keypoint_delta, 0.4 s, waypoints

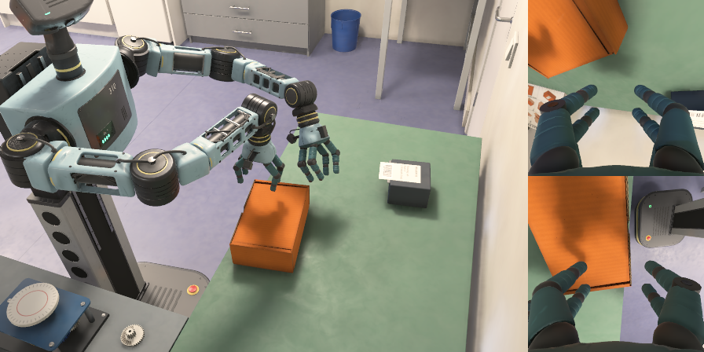R -70 829 945, -7 100 2, -94 -8 33, 76, tips 18 -46 131, 19 46 131, -19 46 131, -19 -46 131. L 104 833 961, 23 79 -57, 70 28 66, 48, tips 19 32 131, 19 -33 131, -19 -32 131, -19 32 131. Base. Camera 1770, -4 65 75, 100 7 0

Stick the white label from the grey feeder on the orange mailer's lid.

R470455432484498464532504539t500500500i500499500m500499500r500500500 L471489525607427564597535583i500500500m500500500r500500500 B500500500
